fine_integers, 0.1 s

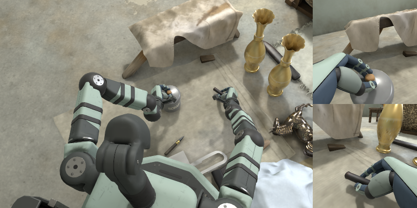R 685 -54 28, 26 65 -71, 93 -37 0, 5, tips 13 27 103, 13 53 104, 5 38 54, -9 36 48. L 578 156 113, 56 -36 -75, -64 -76 -11, 14, tips 13 -23 104, 20 -49 105, 5 -50 105, -8 -36 48. Camera -77 -193 1353, 41 27 -87, 35 -93 -12
68481,-5416,2819,-21304,-14411,-8746,544,1268,2722,10323,1292,5282,10425,538,3770,5366,-851,3555,4820,57751,15621,11256,26260,-10163,10419,1426,1263,-2259,10436,1988,-4912,10547,546,-4977,10530,-821,-3578,4823

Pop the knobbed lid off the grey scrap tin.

67845,-4196,7443,-21136,-15882,-7902,0,1288,2953,10262,1392,4891,10327,536,3777,5366,-846,3477,4886,57729,15723,12768,26260,-10158,10405,12,1282,-3070,10280,1894,-4464,10413,529,-4599,10368,-819,-3581,4814
